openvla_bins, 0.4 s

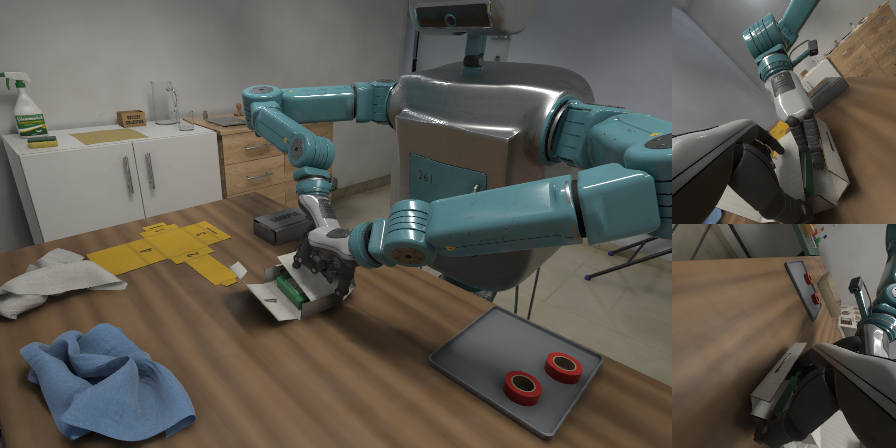R -46 87 755, -38 89 27, 60 46 -65, 49, tips 16 3 125, 14 89 126, 6 44 73. L -33 93 680, -32 75 58, 73 58 -35, 53, tips 15 0 124, 15 -92 125, 6 -44 74. Base. Camera 408, 3 -91 -40

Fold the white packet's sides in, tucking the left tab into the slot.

129 126 126 126 128 127 128 128 128 128 128 128 128 128 128 128 128 128 128 128 128 128 134 129 127 129 128 128 128 128 128 128 128 128 128
